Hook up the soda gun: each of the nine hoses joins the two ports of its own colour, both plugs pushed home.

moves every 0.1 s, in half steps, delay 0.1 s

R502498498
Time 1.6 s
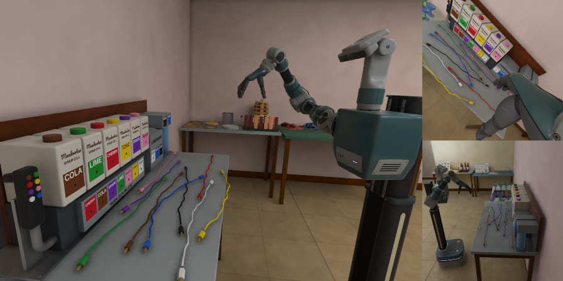C514 R551514532500600499400500493096t515488623i521606624m504606625r487607622l472604602e626520568

R502494498
R502484498e498492502
R502470496e496480502
R502458496e496468500
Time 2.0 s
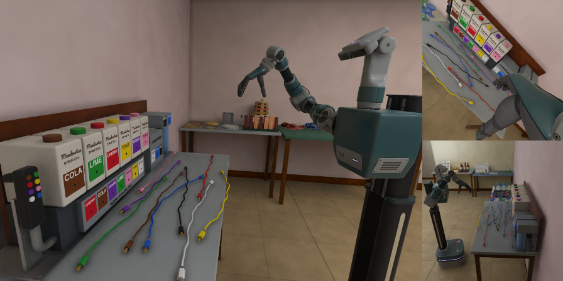C514 R551510532500600499400500493096t515488623i521606624m504606625r487607622l472604602e626516568

R502452498e502458498
R502454498e504458500
R504456498e500464502
R504458498e496468502
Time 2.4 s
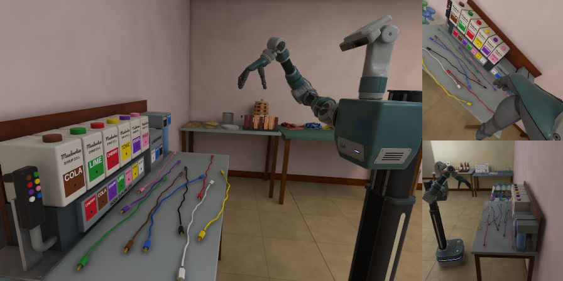C514 R551500532500600499400500493096t515488623i521606624m504606625r487607622l472604602e627506568

R502458496e496468502
R502458496e498464502
R502456498e498464502
R502454498e496464502
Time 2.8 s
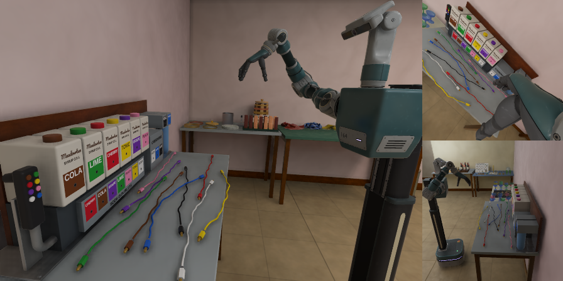C514 R551491532500600499400500493096t515488623i521606624m504606625r487607622l472604602e627497568

R502454498e496464502
R502458496e496468502
R502468496e492480505
R502482498e492494505
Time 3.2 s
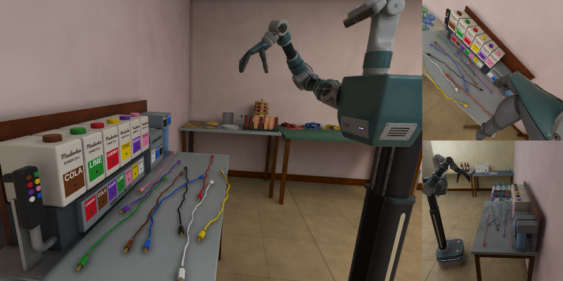C514 R551483532500600499400500493096t515488623i521606624m504606625r487607622l472604602e626488568

hold
hold
hold
hold
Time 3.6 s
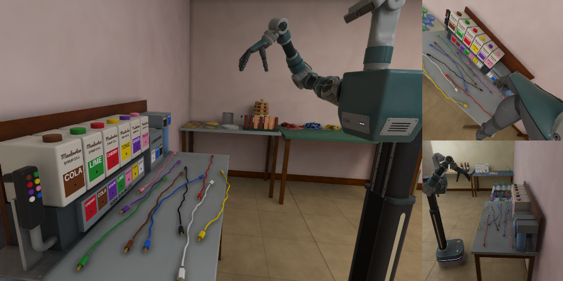C514 R551482532501600499400500493096t515488623i521606624m504606625r487607622l472604602e626488568

hold
E498507
E492528
E485555
E480574
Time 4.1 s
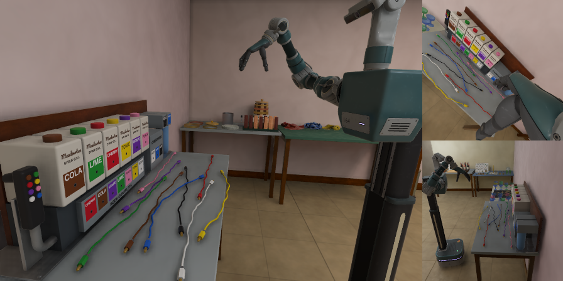C514 R551482532500600499400500493096t515488623i521606624m504606625r487607622l472604602e626488568

E481572
E487549
hold
hold
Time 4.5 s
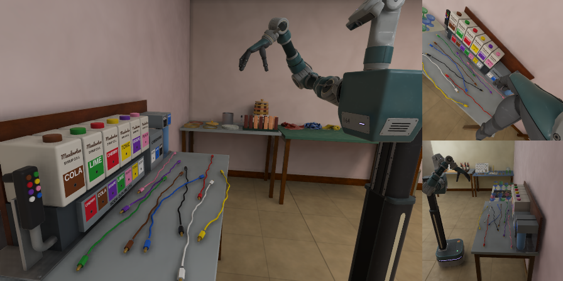C514 R551482532500600499400500493096t515488623i521606624m504606625r487607622l472604602e626488568

hold
hold
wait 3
Ri499500500m500493500r500499500
Ri497500500m500467494r500480501l501492504
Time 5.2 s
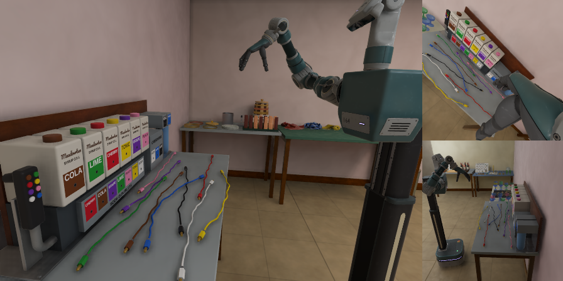C514 R551482532500600499400500493096t515488623i521606624m504605625r487606622l472604602e626488568

Ri495500500m501445473r501448487l503463506
Ri495500500m502450457r502438457l507439486
Rm502474461r502460447l506448460
Rl504475456
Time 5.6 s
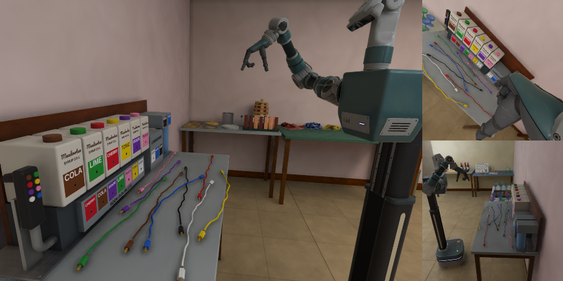C514 R551482532500600499400500493072t515488623i515605624m506544581r489540575l479539578e626488568

Rm500498493r501499488l500496471
Rm500499495r500500498l500500492
Rr500500498l501500498
Rr500501497l501500498
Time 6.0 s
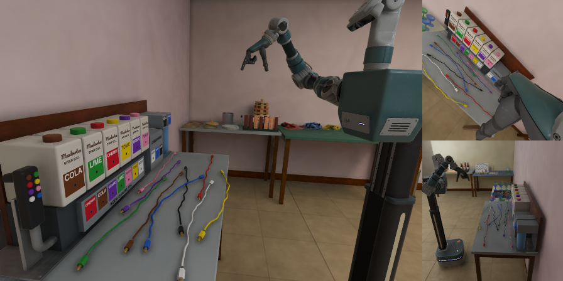C514 R551482532500600499400500493072t515488623i515605624m506543575r490540569l479538562e626488568

Rr500500498l500501498
Rr500500498
Rr500500499
B501500499
B507502497
B517505492
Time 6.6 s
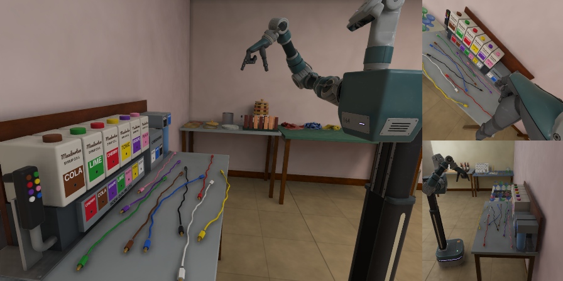C514 R551482533500600499400500493072t515488623i515605624m506543574r490540566l478539560e625488568

B527507487
B536509483
R493500495 B543511480
B548512477
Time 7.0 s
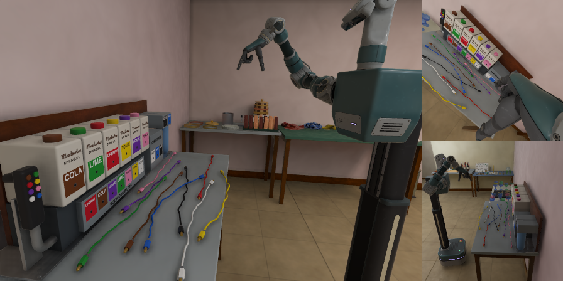C514 R542482532500600499400500497072t515488623i515605624m506543574r490540566l478539560e617488564

B551513476
B553513475
B553513475
B551512475
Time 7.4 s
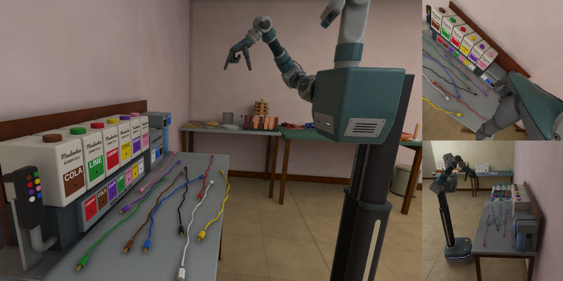C514 R524482533500600499400500506072t515488623i515605624m506543574r490540566l478539560e604488559

B547512477
B541510480
B534509484
B525506488
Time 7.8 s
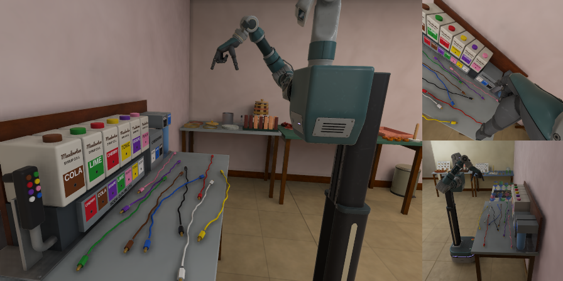C514 R512482535500600499401501511072t515488623i515605624m506543574r490540566l478539560e592488556

B516504492
B507502496
hold
hold
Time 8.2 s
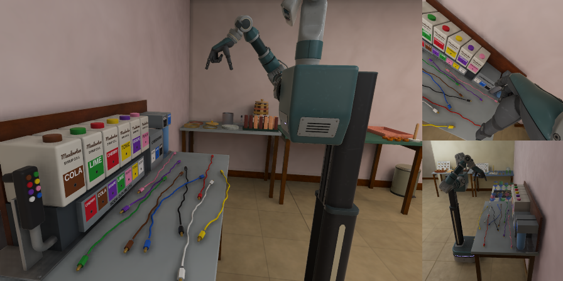C514 R509482535500600499401500513072t515488623i515605624m506543574r490540566l478539560e590489555

hold
hold
hold
hold
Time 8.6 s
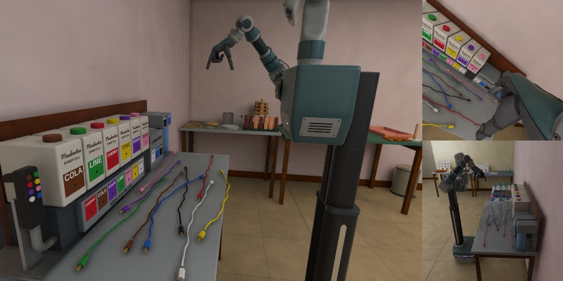C514 R509482535500600499401500513072t515488623i515605624m506543574r490540566l478539560e590488555

hold
hold
hold
R501500497
R498506501499502498500
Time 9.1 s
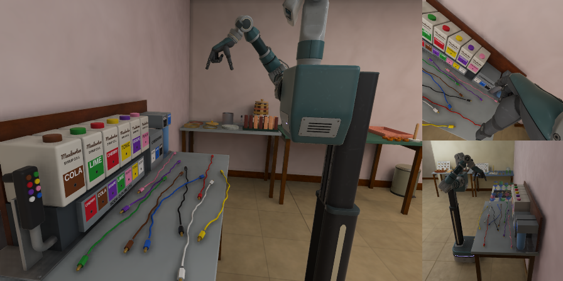C514 R509482535500600499401500513072t515488623i515605624m506543574r490540566l478539560e590488555

R495516504497504499500
R491530510497506497500
R484542515494506496500
R481554516493508494500
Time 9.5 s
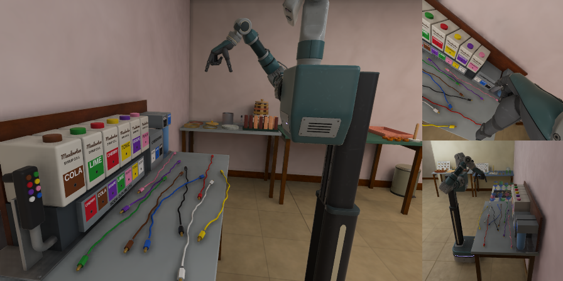C514 R507487537502600497401503517072t515488623i515605624m506543574r490540566l478539560e588493556

R476566516493512492500
R474580515492512490500
R470592512493512488500e472572505
R465602505492514486500e461578500
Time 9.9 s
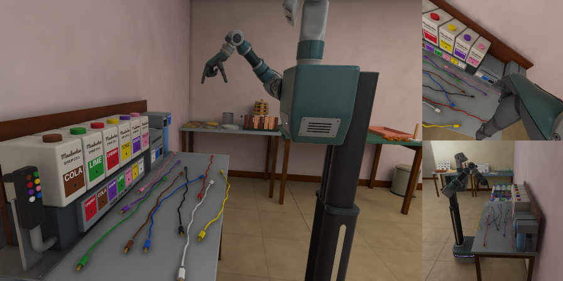C514 R502503541508599490403510524072t515488623i515605624m506543574r490540566l478539560e582506558

R464608495492514486500e457586495
R461616483493512488500e454592488
R460622475497510486500e456598481
R460624469502508488500e455600473
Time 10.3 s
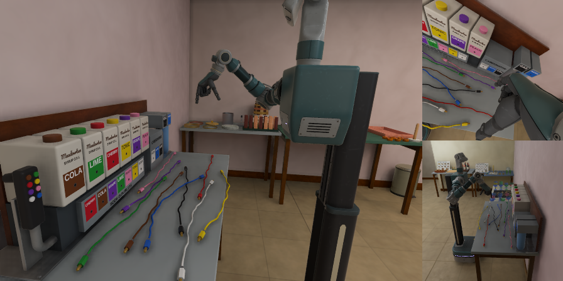C514 R494528540517597483408522532072t515488623i515605624m506543574r490540566l478539560e573525555

R457624463507506491500e458598465
R460620458512502493500e458600454
R463612456518500497500e465600445
R469600459522498500500e474594439
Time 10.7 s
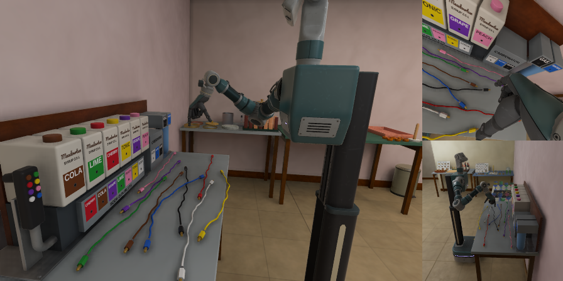C514 R484558531523597490411526537072t515488623i515605624m506543574r490540566l478539560e563547545

R476584466527498502500e482584438
R483568479529498503500e489574440
R489554489532496505500e498566441
R497542497534498504500e504560440
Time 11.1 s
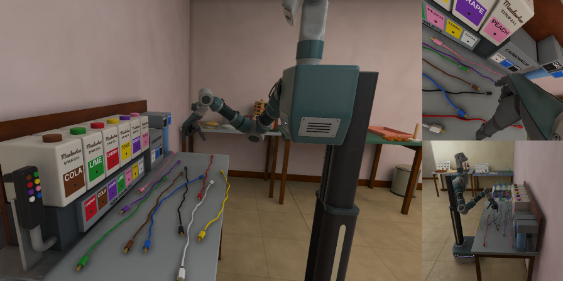C514 R480573527522597507410517539072t515488623i515605624m506543574r490540566l478539560e560564532

R504534499533500502500e506556439
R510530498532500500500e509550441
R514524499532502498500e511546440
R521518498530504495500e511540440
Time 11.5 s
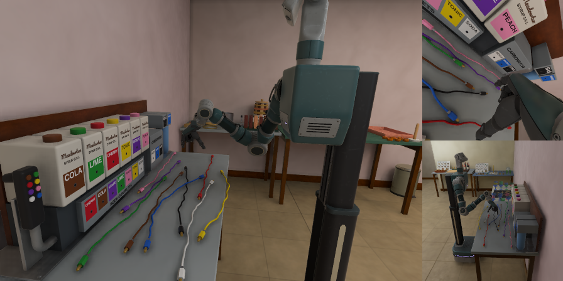C514 R480580527521593531409507541072t515488623i515605624m506543574r490540566l478539560e562575518

R525512497528504493500e513534441
R526508494526506494500e515530445
R528506493526506494500e514528447
R528504495523506493500e513524452
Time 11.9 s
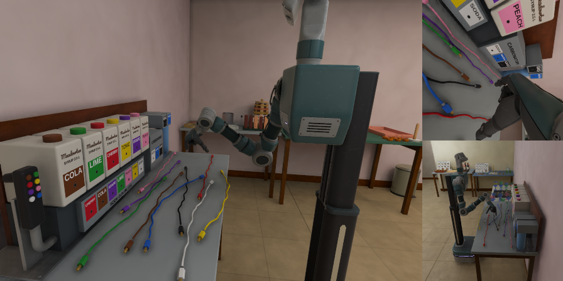C514 R486583527526584548411502545072t515488623i515605624m506543574r490540566l478539560e565582506

R528500495519506493500e511518457
R528498493516506492500e511514461
R525498492514506492500e508512467
R521498494510504494500e507508474
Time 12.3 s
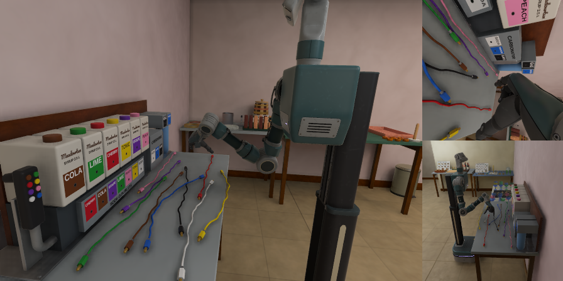C514 R492583527533574558413500550072t515488623i515605624m506543574r490540566l478539560e567586497

R515498494509504494500e507506480
R511496496e503504486
R507498497504502499500e503504492
hold
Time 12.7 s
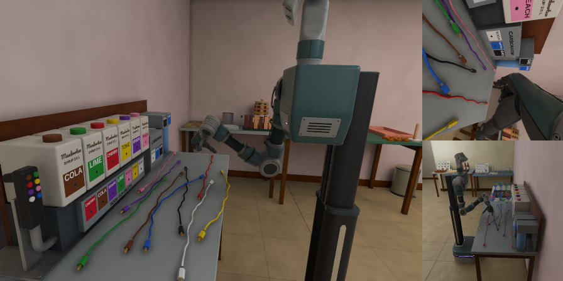C514 R495582527536571560414500551072t515488623i515605624m506543574r490540566l478539560e568587493

hold
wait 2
R503498497
R504498494
hold
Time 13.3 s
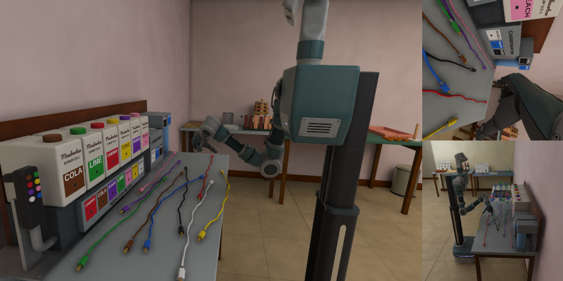C514 R495582526537571561414500552072t515488623i515605624m506543574r490540566l478539560e568587493

hold
hold
R499516496t500501500i500496501
R495538493t500506502i500488502
R492560490t500511501i500483497
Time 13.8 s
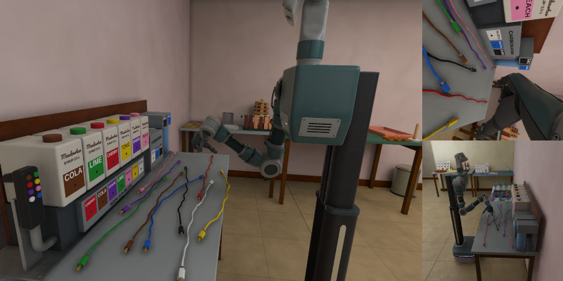C514 R495585526537571560414500552069t515489623i515603624m506543574r490540566l478539560e570587492

R489572489t500514500i500486494
R492570490t500511497i500489487
R493556492t500509493i501489486
R495540493t500511486i501489490
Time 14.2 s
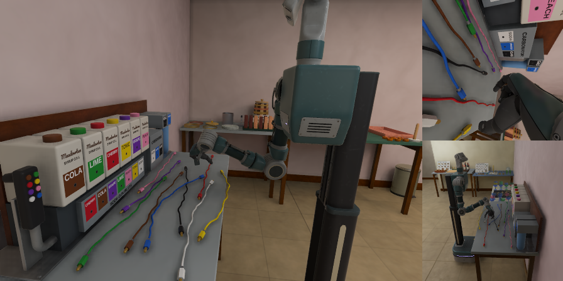C514 R492601524537571560414500552041t515506621i515580612m506543574r490540566l478539560e574588489

R498528494t501510485i502490495
R499514496t501511489i501494499
R501502497498500501500t501511495i501496500
Rt499501500i500497499l500500499
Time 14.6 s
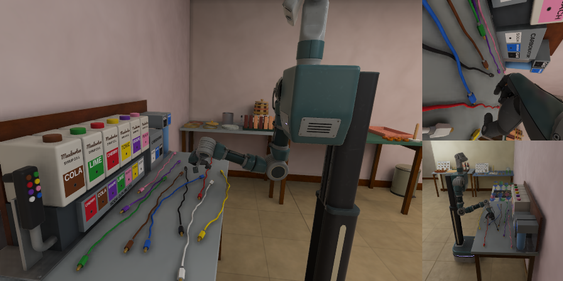C514 R491605524537571560414500552022t517520607i517570608m506543574r490540566l478539560e574589488

R501498497t500506499i501490497m500500497r500500498l500500498
Rt500501500i499500500m500501500r500499500l501500500
R501498497t501503499i500503501m500500501r500500501
R501500497r500500501
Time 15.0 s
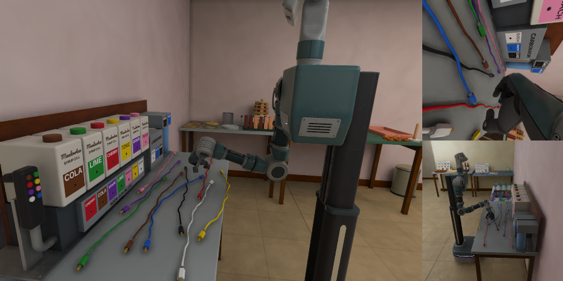C514 R491605524537571560414501552016t517523606i517566607m506544573r490540566l479539559e574589488

R502506499497498503500e507496517
R501514502492498507500t500501500e511496523
R501520504488498509500e517498515
R501526504487498510500
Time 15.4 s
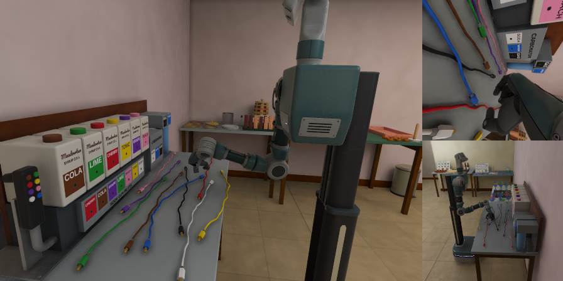C514 R491608524533576556414500551017t517525606i517569607m506543574r490540566l479539560e576588491

R501532504487498510500
R500534504488498509500
R499532503491498506500
R500530500
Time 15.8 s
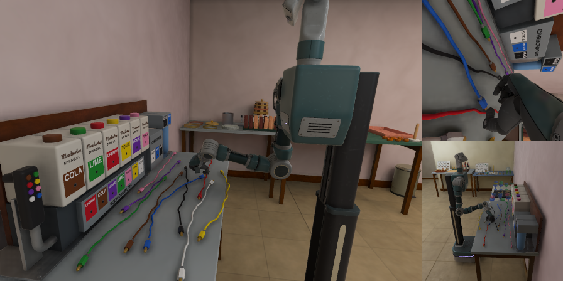C514 R491615525528582550413499550016t517525606i517569607m506543574r490540566l479539560e580588491

R502522499
R499514498
R496504501
R493500503
